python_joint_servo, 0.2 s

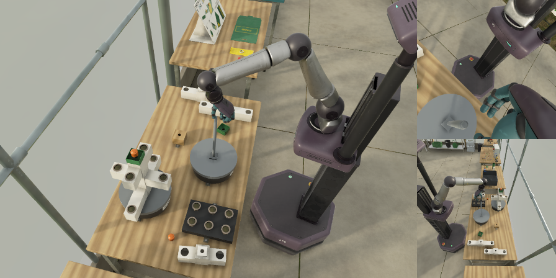R joints -18 37 21 71 -10 96 -162, 485 230 418, 27 3 -96, -89 -38 -26, 33, tips 15 24 124, 24 72 125, 6 72 125, -10 40 65, -22 39 59. Torso joints 707. Base. Camera 183 1060 1359, 24 -58 -78, -91 -41 2
arm.servo_j([-0.321, 0.648, 0.365, 1.237, -0.182, 1.680, -2.832])
arm.gripper.move(0.033)
arm.move_thumb(0.015, 0.024, 0.124)
arm.move_index(0.024, 0.072, 0.125)
arm.move_middle(0.006, 0.072, 0.125)
arm.move_ring(-0.010, 0.040, 0.065)
arm.move_little(-0.022, 0.039, 0.059)
torso.move(0.707)
base.move(0.000, 0.000, 0.000)

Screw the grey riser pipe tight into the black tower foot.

arm.servo_j([-0.242, 0.645, 0.364, 1.225, -0.121, 1.657, -2.855])
arm.gripper.move(0.036)
arm.move_thumb(0.015, 0.021, 0.124)
arm.move_index(0.024, 0.071, 0.125)
arm.move_middle(0.006, 0.073, 0.125)
arm.move_ring(-0.010, 0.041, 0.065)
arm.move_little(-0.021, 0.039, 0.060)
